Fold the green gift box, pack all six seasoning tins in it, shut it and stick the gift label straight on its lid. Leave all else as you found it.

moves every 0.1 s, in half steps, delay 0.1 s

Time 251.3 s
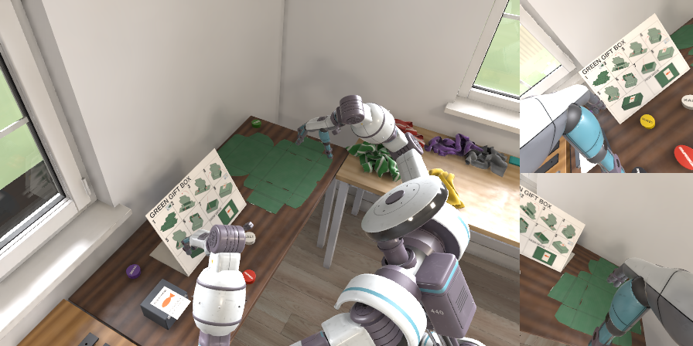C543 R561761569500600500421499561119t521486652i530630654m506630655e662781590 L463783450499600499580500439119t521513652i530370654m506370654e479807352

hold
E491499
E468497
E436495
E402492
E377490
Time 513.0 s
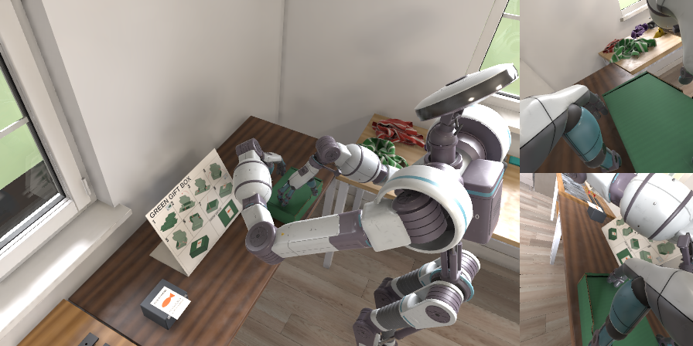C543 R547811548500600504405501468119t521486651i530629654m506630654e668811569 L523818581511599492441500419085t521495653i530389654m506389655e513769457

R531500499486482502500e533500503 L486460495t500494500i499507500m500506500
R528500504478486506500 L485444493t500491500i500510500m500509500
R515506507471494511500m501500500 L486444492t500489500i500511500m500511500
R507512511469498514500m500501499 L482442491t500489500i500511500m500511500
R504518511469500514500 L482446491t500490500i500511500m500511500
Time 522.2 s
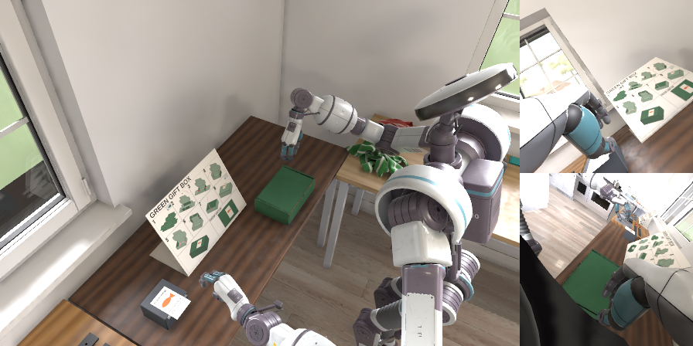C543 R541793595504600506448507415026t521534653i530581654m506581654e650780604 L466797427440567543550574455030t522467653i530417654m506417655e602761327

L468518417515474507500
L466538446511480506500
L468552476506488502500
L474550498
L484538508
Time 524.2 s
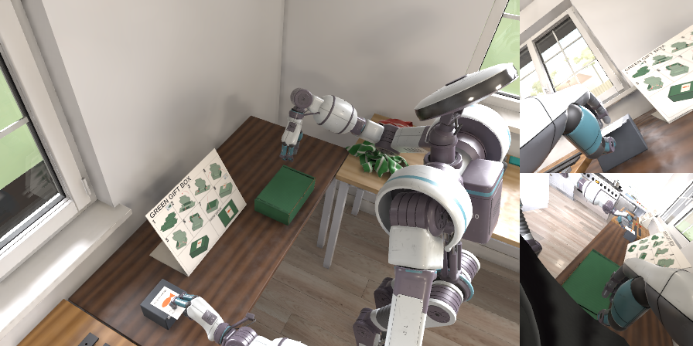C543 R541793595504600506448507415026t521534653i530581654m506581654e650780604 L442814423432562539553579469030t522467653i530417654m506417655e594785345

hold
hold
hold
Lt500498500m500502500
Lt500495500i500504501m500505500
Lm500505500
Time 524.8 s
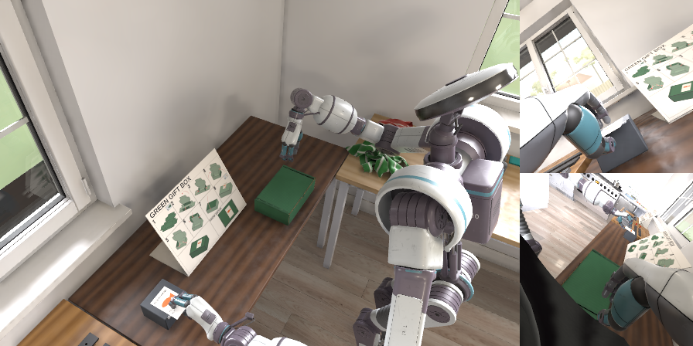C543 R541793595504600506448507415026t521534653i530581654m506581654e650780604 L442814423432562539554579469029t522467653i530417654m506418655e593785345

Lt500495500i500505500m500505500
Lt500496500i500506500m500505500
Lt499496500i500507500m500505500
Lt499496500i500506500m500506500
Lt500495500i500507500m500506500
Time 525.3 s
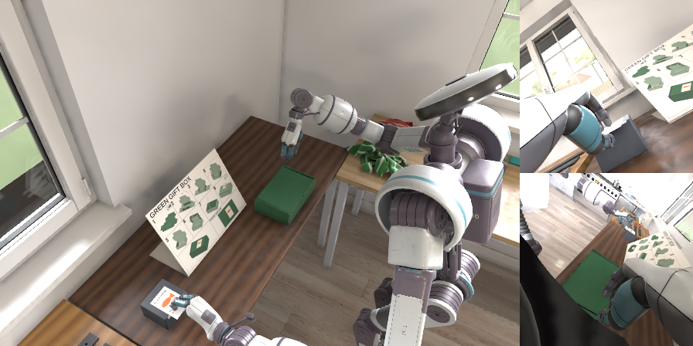C543 R541793595504600506448507415026t521534653i530581654m506581654e650780604 L442814423432562539554579469014t522460653i530425655m506426655e593785345

Lt500495500i500507500m500506500
Lt500495500i500507500m500506500
Lt500494500i500503499m500501499
Lt500496499i500505498m500503498
Lt501491497i500508497m500505497
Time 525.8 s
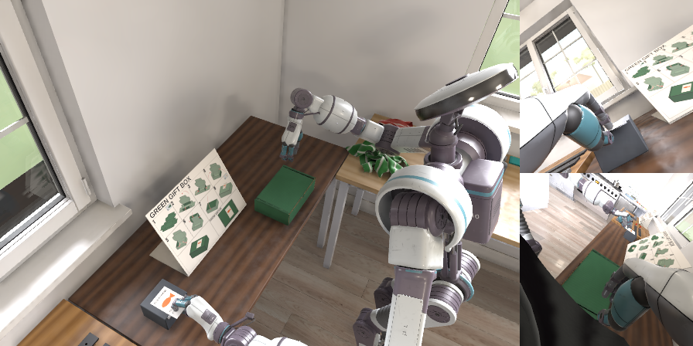C543 R541793595504600506448507415026t521534653i530581654m506581654e650780604 L442814423432562539553579469004t521456654i530432656m506431656e593785345

Lt501487495i500512496m500507497
Lt502486495i499512496m500507497
hold
Li499512495
hold
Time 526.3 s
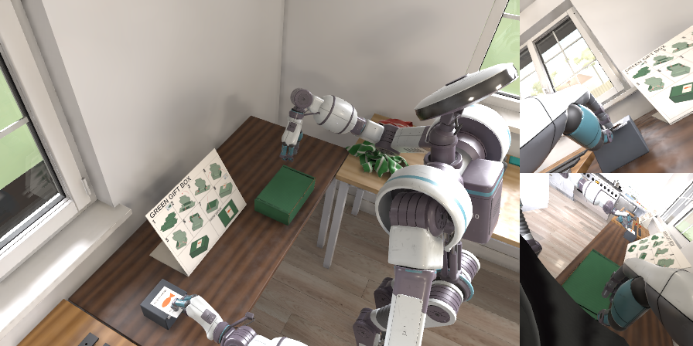C543 R541793595504600506448507415026t521534653i530581654m506581654e650780604 L442813423431561539553579470000t521452653i530433655m505432655e593785345

hold
Lt501490496
hold
Le507510508
hold
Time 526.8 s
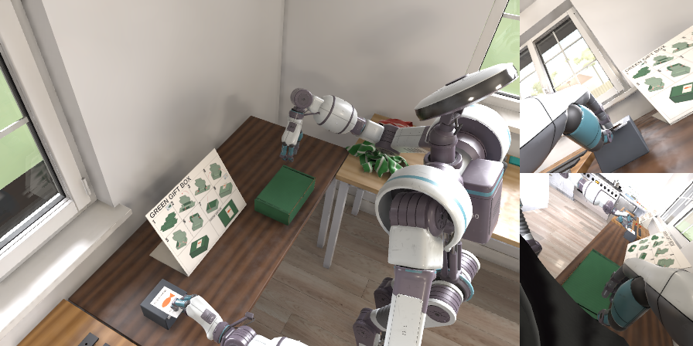C543 R541793595504600506448507415026t521534653i530581654m506581654e650780604 L442813424431561539553579469000t521452652i530433655m505432655e593785345

L502508501
Le505510506
hold
Le505510509
hold
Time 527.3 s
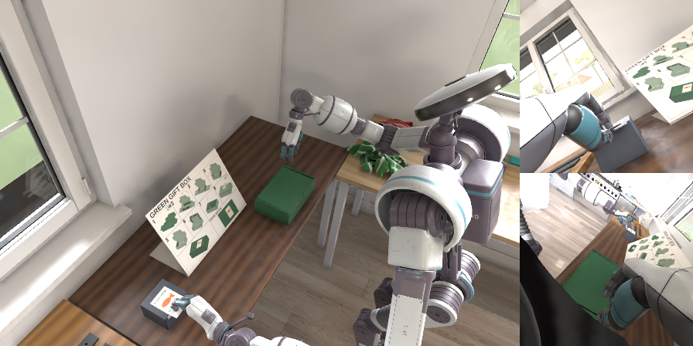C543 R541793595504600506448507415026t521534653i530581654m506581654e650781604 L442813423431561539553579470000t521452652i530433655m505432655e595789348

Le505508506
hold
L498496503e498498499
L494482505e492488491
L489468507
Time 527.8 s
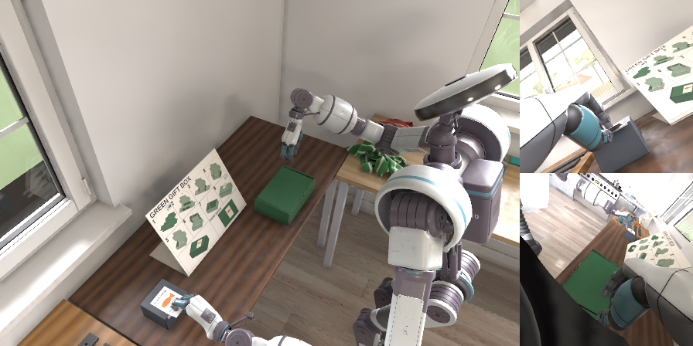C543 R541793595504600506448507415026t521534653i530581654m506581654e650781604 L441812423431561539553579470000t521451652i530434655m505433654e596790349

L488460509
L485450509
L484448511
L484444508
L487438507
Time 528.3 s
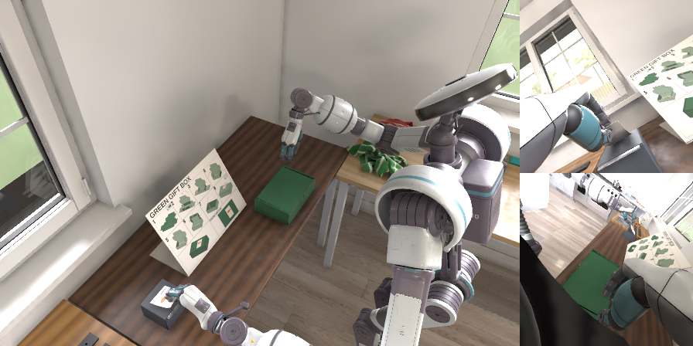C543 R541793595504600506448507415026t521534653i530581654m506581654e650780604 L438800426431561539553579470000t521451652i530435654m505434654e589783344

L499444517
L517460533
L540478556500500503500
R500500500 L558492575502500504500
L568502585504500505500
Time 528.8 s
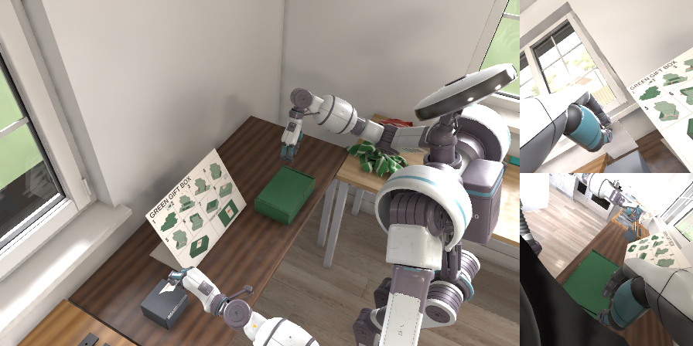C543 R541793595504600506448507415026t521534653i530581654m506581654e650780604 L444789438431560539552580470000t521451652i530435654m505434654e587779341

L571502588504500505500
L573504589502500504500
L573502589502502504500e533550543
L571504588504502505500e535548547
L571504588e536550551
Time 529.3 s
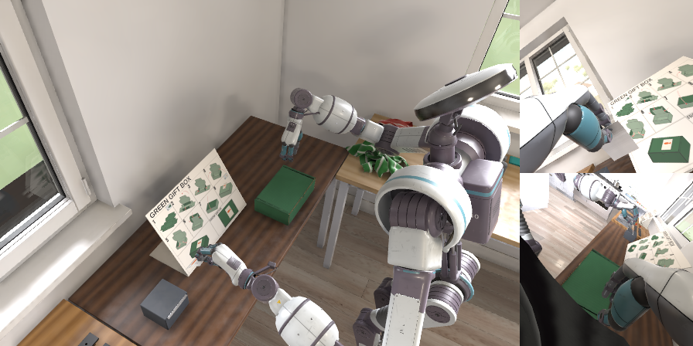C543 R541793595504600506448507415026t521534653i530581654m506581654e650780604 L462790459428557540549582472000t521451652i530435654m505434654e595791351

L571502588503502502500e539552558
L572504586503502502500e541550562
L571502588504502505500e545548565
L571502588504502505500
L571504588502502504500
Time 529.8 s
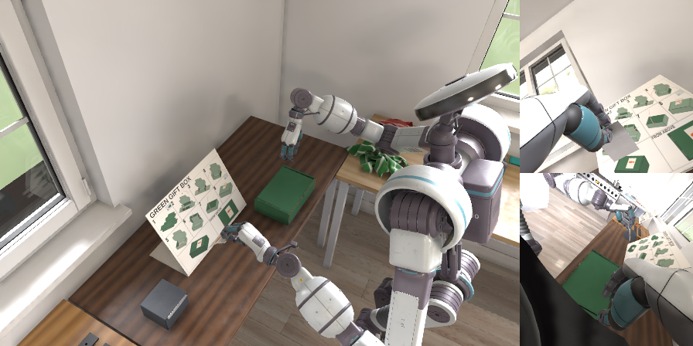C543 R541793595504600506448507415026t521534653i530581654m506581654e650780604 L481790483426553542546585474000t521451652i530435654m505434654e606805367

L571504588502502504500
L571502588502502504500e557536580
L572504586503502502500e553526572
L572504586503502502500e539518558
L571502588502502504500e518514542
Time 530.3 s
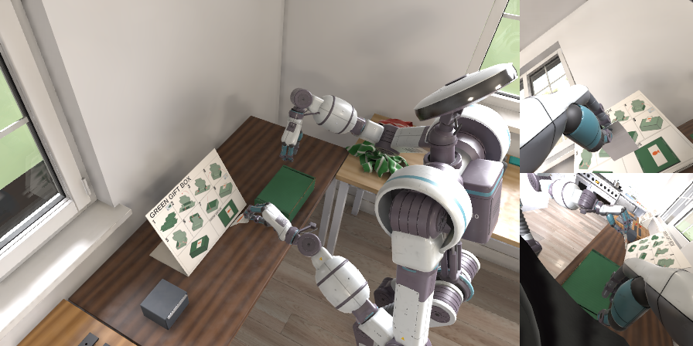C543 R541793595504600506448507415026t521534653i530581654m506581654e650780604 L500792507424550543543587476000t521451652i530435654m505434654e622816390

L571504588502502504500e496510528
L572504586503504502500e477508517
L571504585503504502500e457508513
L571506585502502504500e439510513
L570506587502502504500e445512528
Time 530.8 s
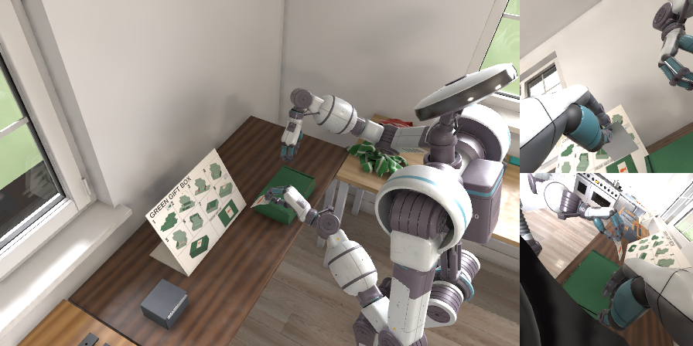C543 R541793595504600506448507415026t521534653i530581654m506581654e650780604 L519792531423546545539589477000t521451652i530435654m505434654e621819398

L570506587502502504500e455512541
L565506583e455510546
L554510574502502501500e443508544
L541516567e440506542
L531518562e450506545
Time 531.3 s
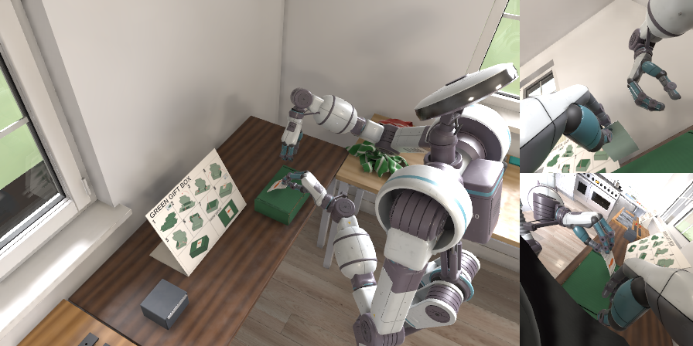C543 R541793595504600506448507415026t521534653i530581654m506581654e650780604 L536794553422542546536591479000t521451652i530435654m505434654e607822409

L526518558e453504545
L527524554e473504542
L526526535e496502528
L524530511
L521532496
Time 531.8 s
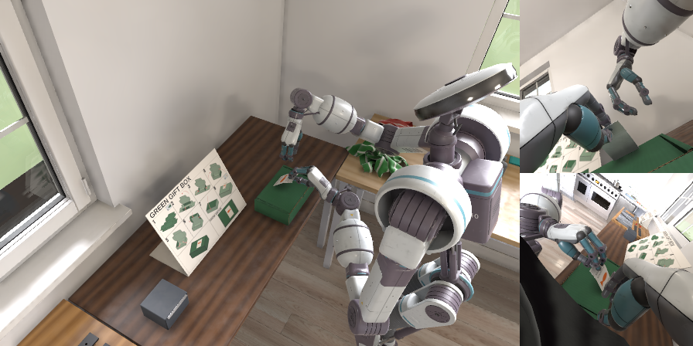C543 R541793596504600506448507415026t521534653i530581654m506581654e650780604 L543800565422542546536591479000t521451652i530435654m505434654e598823421

L517532491t501491498i499510496m501505498
L515530491
L511530493
L508520496
L504508498
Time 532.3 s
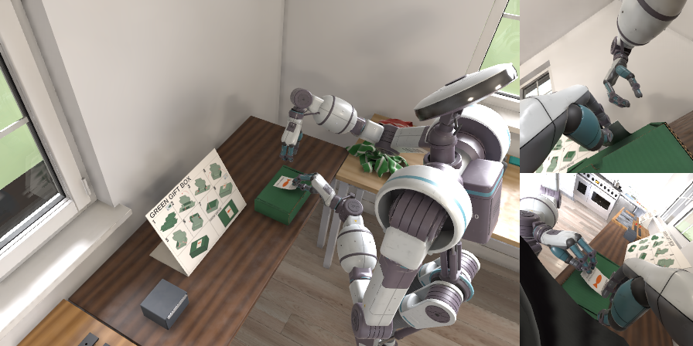C543 R541793595504600506448507415026t521534653i530581654m506581654e650780604 L547808563422542546537591479000t521451652i529435654m506434654e601823417

hold
hold
R489510484 L492500504500498500500
R477518464 L488500509500494500500
R466526449500498500500 L491500505
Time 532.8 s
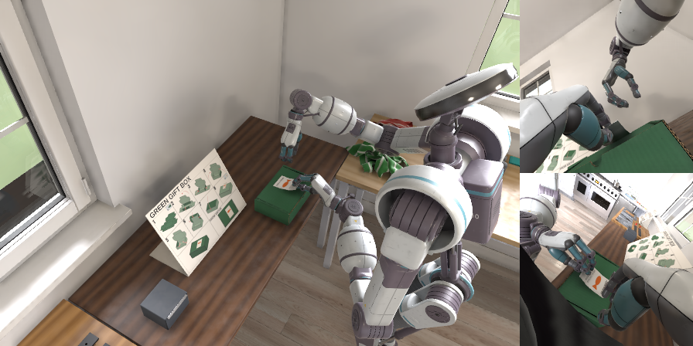C543 R540794593504600506448507415026t521534653i530581654m506581654e650781604 L547809564422542545537591479000t521451652i529435654m506434654e601823418

R461528442
R461530439
R462532441
R473536454502500501500
R483542469
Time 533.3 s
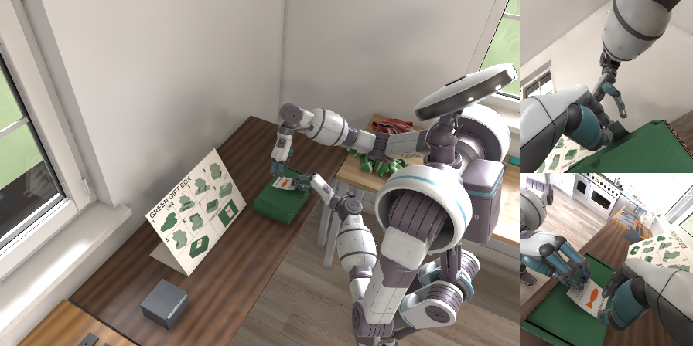C543 R529804577504600507449508414026t521534653i530581654m506581654e641786596 L546809564421542544537591480000t521451652i529435654m506434654e601823419

R492542484
R496538495
R500522500
hold
hold
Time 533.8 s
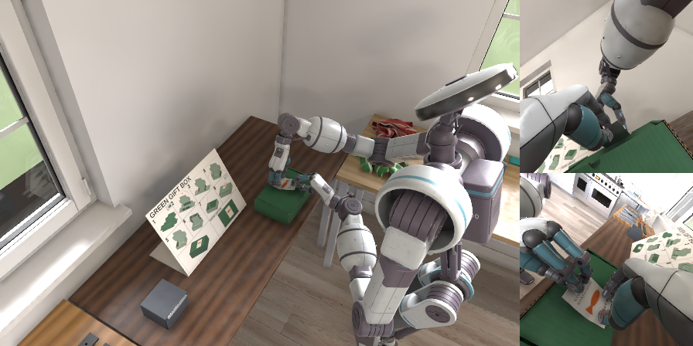C543 R528810575504600507449508414026t521534653i530581654m506581654e641788594 L546809564421542544537591480000t521451652i529435654m506434654e601823419

R502506501
R502508501
R502510501
R502510501m500501501
R502510501i500502501
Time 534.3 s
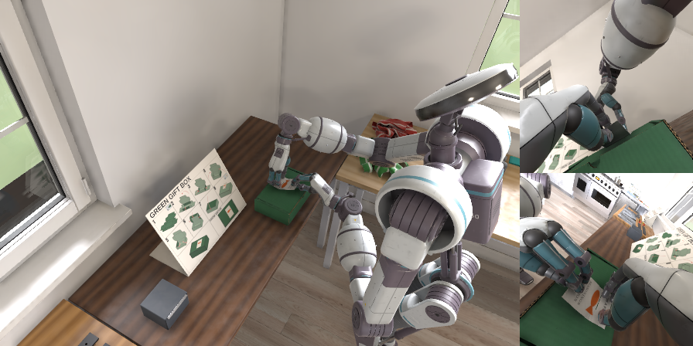C543 R528811575503600506449507414025t521535653i530580654m506580654e642789593 L546809564421542544537591480000t521451652i529435654m506434654e601823419

hold
R503512502m499502501
Ri500503501m499503501
hold
Ri500504501
hold
R502512501
Ri501504502m500503502
L499498502t501495499i500505499m500502499
Ri501505502m501504502 L499496502t500499500i500499500m500500501
L499496502t500501500m500499500
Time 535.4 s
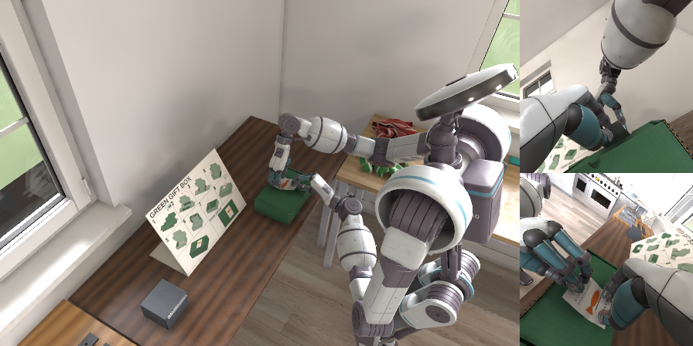C543 R528810575503600506449507414025t521535653i530580655m506581655e642789593 L546808564421542544537591480000t521451653i529435655m506434654e601823420

R502512501 L498496503
Ri500506501 L496494502t500499499i500501499m500501499
L496494502t500499500i500501500m500501500
L496494502t500502500i500497500m500497500
Lt500508500i500490500m500490500
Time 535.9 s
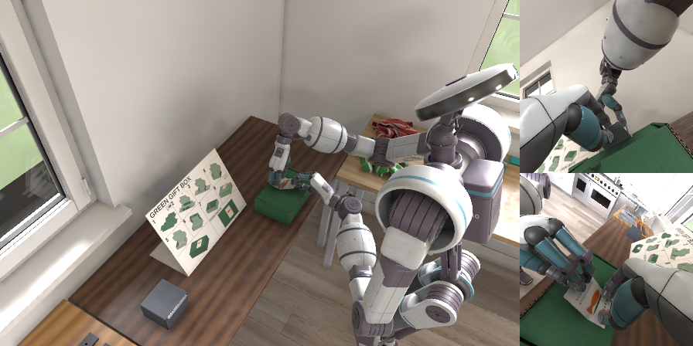C543 R528810575503600506449507414026t521535653i530580655m506581655e642789594 L545807564421542544537591480000t521453653i529434654m506434655e601823420

Ri500506500m499503501 L496496502t501504500i500494500m500495500
L496494502t501507500i500494500m500495500
L496494502
L499496502t501509500i501495500m500495500
L498496503t501506500
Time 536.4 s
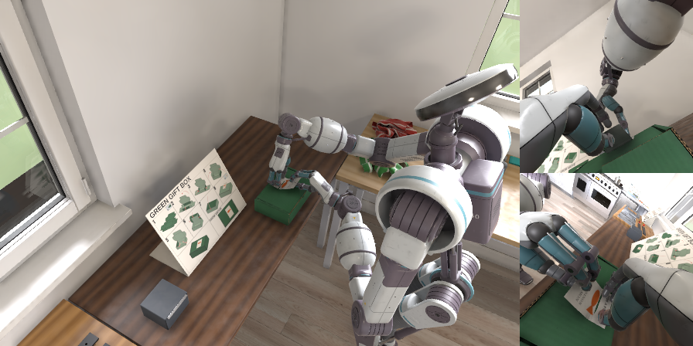C543 R528811575503600506449507414027t521535653i530582654m506581654e642789593 L545806565421542544537591480015t521461653i529426654m506426654e601823420

L496496502t501508500i501494501m500494500
R502512501i500504502 L496496502
Rm500503502 L496496502t501508500i500494500m500494500
L498494503t501505500
L498494503t501507500i500494500m500494500
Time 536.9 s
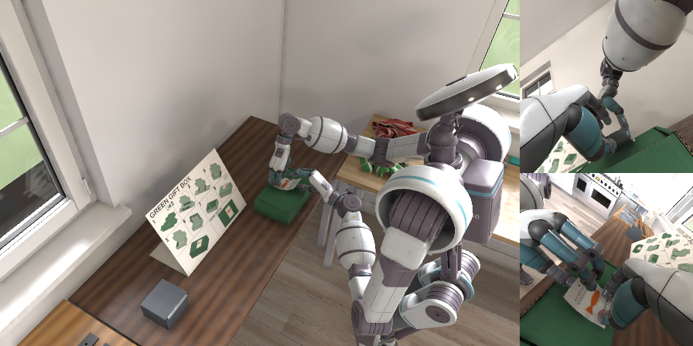C543 R528810575503600506449507414027t521535653i530582655m505582654e642789594 L544804565421542544537591480033t521471653i530418655m506418654e601823421

Ri500504501 L504496498
L519496489t501507500i500494500m500494500
Ri500503501 L532490482t501506500i500493500m500494500
Rm500503501 L541480476m500495500
L545468471t501501500
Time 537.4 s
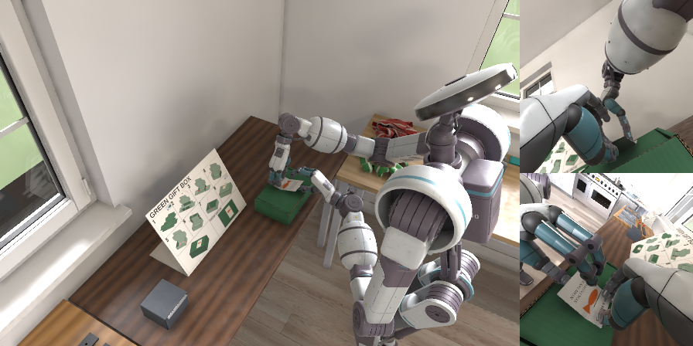C543 R528810575503600506449507414027t521535653i530581655m506581655e642789594 L547803563421542544537591480053t521483653i530410655m506410654e603823419

R500512500 L543458465t499496500e522498472
R499512502 L517460452498502499500t499494500
L475476435497504498500
Ri500503500 L442492422496506495500
L426500420496506495500e445472404
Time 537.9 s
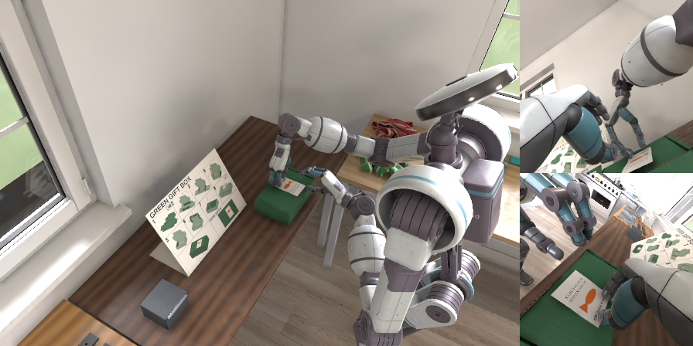C543 R528810575503600506449507414027t521535653i530582655m506582655e642789593 L553794551422544545538590478052t521479653i530407655m506407654e605822408

Rm500501501 L422504422496506495500t500499500e437464405
L423506423495506494500e437458405
R500512503m500502501 L425506424495506494500e438452407
L426506425496506495500e441444409
Ri499503501 L433502436496504495500e449446422
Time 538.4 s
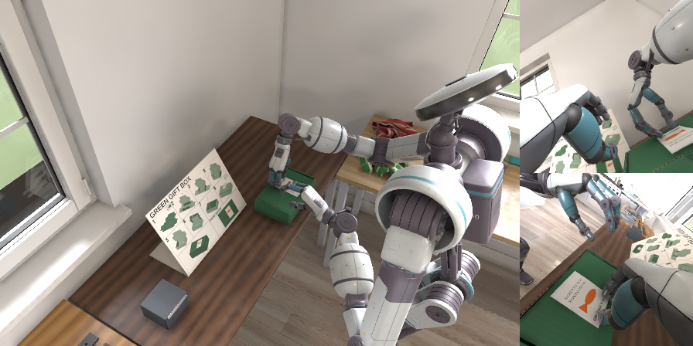C543 R528811574503600506449507414027t521535653i530581654m506582654e642789594 L533794530428550548541587472051t521478653i530407655m506407654e589811382

L448502450496502495500e461454442
L468504470e477472464
R500514503 L486502489e491490485
Le500500497
hold
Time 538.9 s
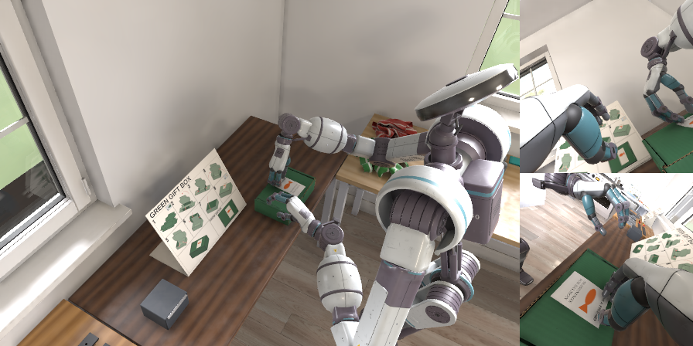C543 R528811574503600506449507414027t521535653i530581654m506582654e642789593 L522795518431553550543585469051t521478653i530407655m506407654e580801368

R500512503m500501501 L499502502
hold
Ri500504501 L499502502
L499504502
hold
hold
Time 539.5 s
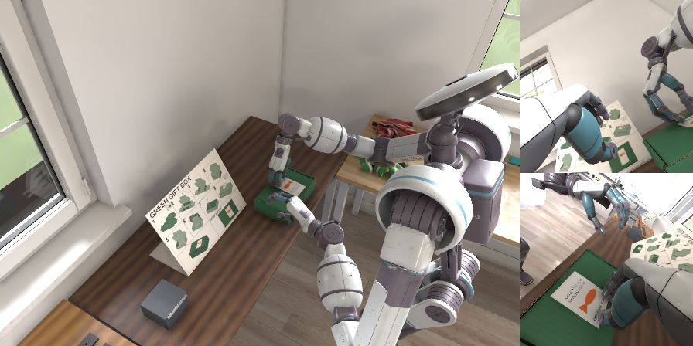C543 R528811574503600506449507414026t521535653i530581654m506581655e642789593 L522795518431553549543585469051t521478653i530407655m506407654e580801368

hold
R508512499
R520510490
R531510483
R536510480i501504502
R537508478
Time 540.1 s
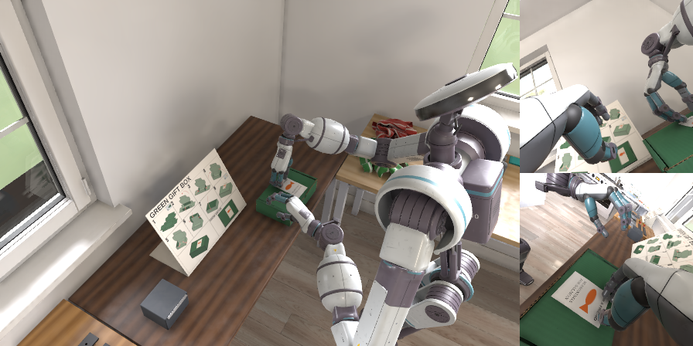C543 R531811573503600506448507415027t521535653i529581654m506581655e645790594 L522795518431553549543585469051t521478653i530407655m506407654e580801368

R536508480
R536510480i501503501
R536510480
R536508480i500503500m500500499
R535508481
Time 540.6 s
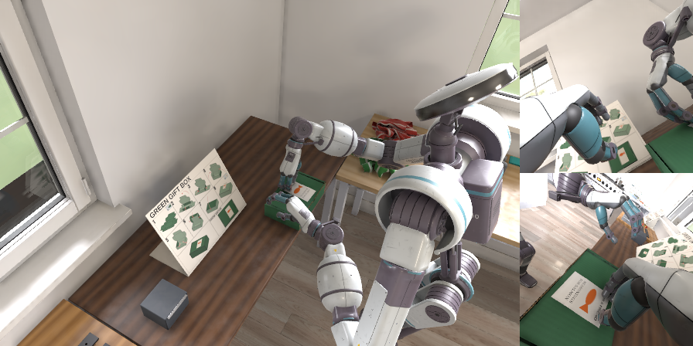C543 R541810567503600506448507415027t521535653i530582655m506582655e654793593 L522795518431553549543585469051t521478653i530407655m506407654e580801368

R527508485m500499499
hold
Ri501502500
hold
hold
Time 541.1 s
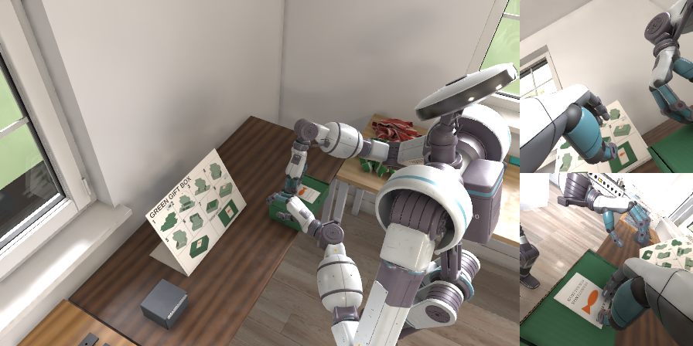C543 R545811565503600507448507415027t521535653i530582655m506582654e657793593 L522795518431553549543585469051t521478653i530407655m506407654e580801368

R500476500
R502452501t500498500i500504501m500502501
R500430510t500495500i500504500m500505500
R502426524498504499500t500491500i500506500m500509500
R507430553497512500500t500489500i500508500m500510500
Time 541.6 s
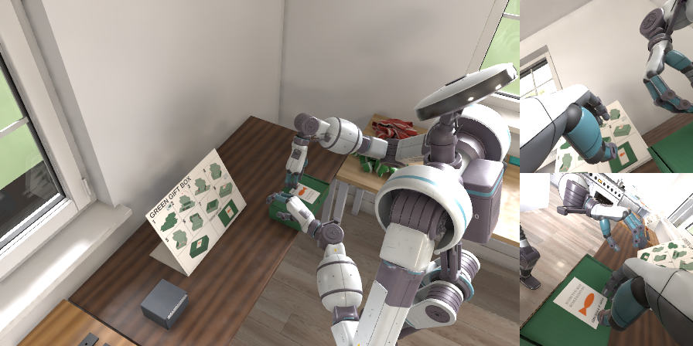C543 R545802565503600507449508415032t521533653i530586655m506583655e654791596 L522795518431553549543585469051t521478653i530407655m506407654e580801368

R513446581496520502500t500489500i499510500m500511500
R515456598495522504500t500489500i499511500m500511500
R516460601495522504500t500490500i500510500m500510500
R514462599498522503500e527480524
R515466592498522503500
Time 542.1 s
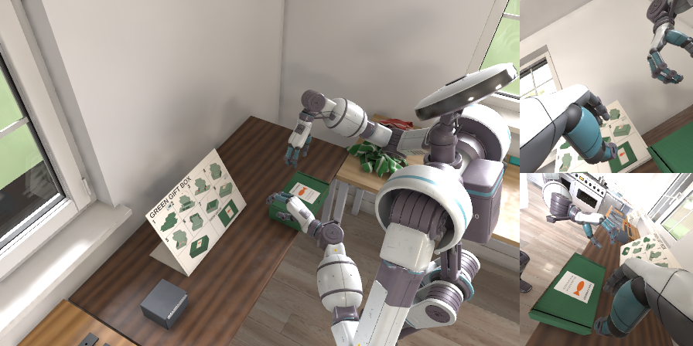C543 R548785589501600502434502425066t521515654i530602655m506602655e660782605 L522795518431553549543585469051t521478653i530407655m506407654e580801368

R511472574498518503500
R508480555499514502500
R505490529
hold
hold
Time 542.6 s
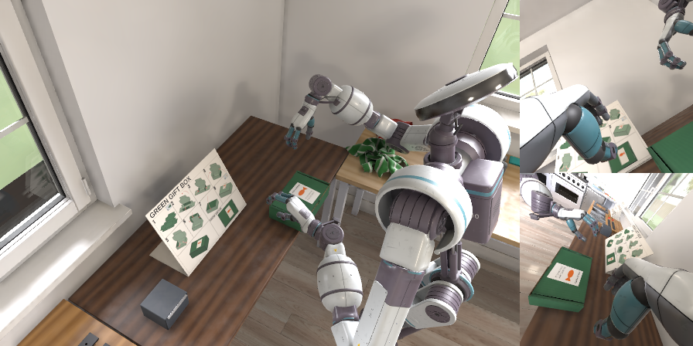C543 R551779604500600500425500434070t521513654i530603655m506603655e663779608 L522795518431553549543585469051t521478653i530407655m506407654e580801368

hold
L524506506t500499500i500502500m500502500
L551514512498498499500t500495500i500505500m500505500
L581520517t500492500i500509500m500508500e560528521
L595522521498496499500t500490500i500510500m500510500e572530525
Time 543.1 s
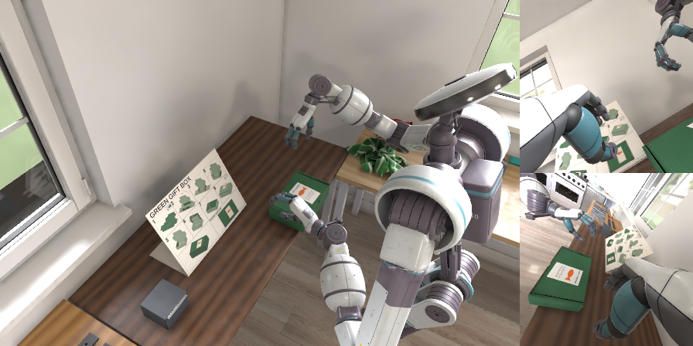C543 R550780604500600500425500434070t521513654i530603655m506603655e663779608 L527797519431553549544585469047t521476653i530409655m506409654e584803370

L602524521498494496500t500490500i500511500m500511500e581530530
R498502496t501503500i500499500m500498500 L604526522t500490500i500511500m500511500e584528529
R491514483501496498500t501507500i500495500m500495500 L604528522498496496500t500491500i500506500m500505500e585522528
R480524470501490498500t500510500i500492500m500491500 L602528521t500497500i500504500m500504500e582518528
R472526461501488498500t500511500i500490500m500490500 L598530527498496499500t500497500e574516532
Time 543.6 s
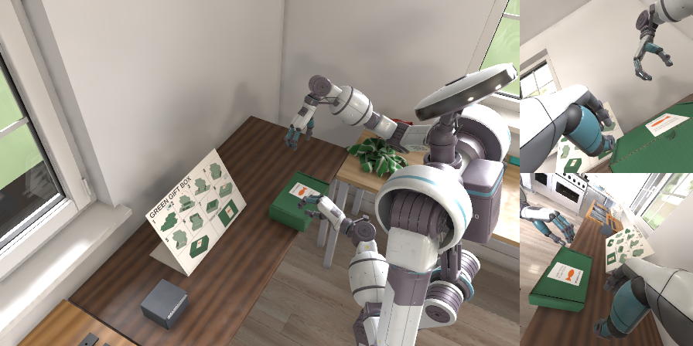C543 R549781601500600501427501432062t522517654i530600655m506600655e661780607 L557804526430556544547583470016t522460653i530425655m506424655e610812379

R473532456502488497500t500510500i500489500m500489500 L588544533497496498500t500498499i500504499m500502499e565516537
R472526458504488498500t500510500i500489500m500489500 L565548543500498497500t500499500i500501500m500501500
R473530456501488498500t500509500i500493500m500494500 L548558550t500499500
R473532456501488498500t500503500i500494500m500495500 L531560552m500499500
R473530456503488500500t500503500i500496500m500496500 L516556551i500499500
